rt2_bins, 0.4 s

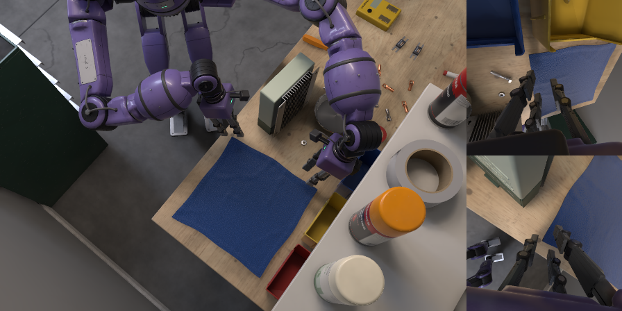R 498 179 972, 22 24 -94, 93 -35 13, 26. L 703 389 1021, 8 -32 -95, 82 -53 24, 26. Camera 991 150 2139, -32 1 -95, 13 99 -3

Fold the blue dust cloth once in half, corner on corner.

0 145 127 132 102 156 82 203 133 125 112 163 135 112 202
